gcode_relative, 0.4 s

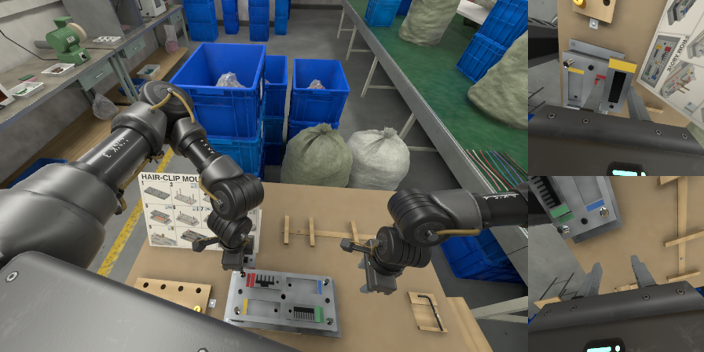R 367 -191 182, 0 0 -100, 100 9 0, 52. L 315 154 183, 0 0 -100, 97 23 0, 40. Base. Camera 126 21 800, 63 19 -76, 29 -96 0

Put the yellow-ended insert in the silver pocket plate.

T2 G91 G1 X-31.1 Y-37.7 Z-9.8 A0.0 B0.0 C-0.7 S0.0
